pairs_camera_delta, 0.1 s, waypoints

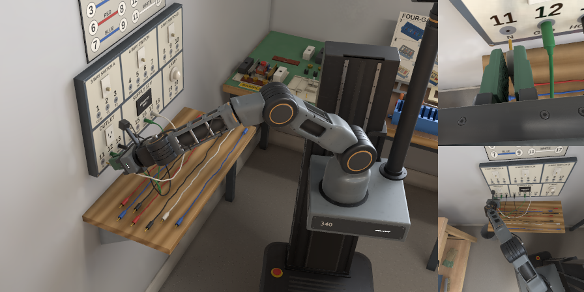R -304 48 1613, -78 20 59, 41 -55 73, 10. Base. Camera 1213, 3 -79 -62

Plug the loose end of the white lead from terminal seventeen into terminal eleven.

position x=-7 y=-2 z=+0 rotation rx=+0.1 ry=-0.3 rz=-0.3 grip=-10 | base forward=+0 left=+0 turn_left=+0.0
